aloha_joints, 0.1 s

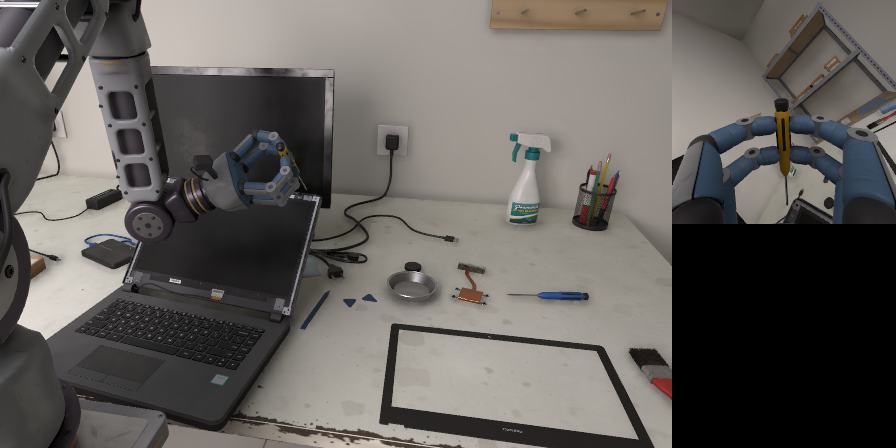R joints -8 51 123 -99 111 -56, 781 -163 276, 24 -90 36, -68 -42 -60, 9, tips 18 -13 128, 18 12 129, -18 12 129, -18 -12 129. Torso joints 390. Base. Camera 45 -363 499, 90 16 -41, 18 -98 1
[-0.144, 0.893, 2.139, -1.727, 1.930, -0.982, 0.07, 0.018, -0.013, 0.128, 0.018, 0.012, 0.129, -0.018, 0.012, 0.129, -0.018, -0.012, 0.129, 0.390, 0.000, 0.000, 0.000]

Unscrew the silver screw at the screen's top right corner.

[-0.157, 0.880, 2.106, -1.653, 1.883, -1.003, 0.00, 0.018, -0.006, 0.125, 0.018, 0.002, 0.124, -0.018, 0.000, 0.123, -0.018, 0.002, 0.121, 0.390, 0.000, 0.000, 0.000]
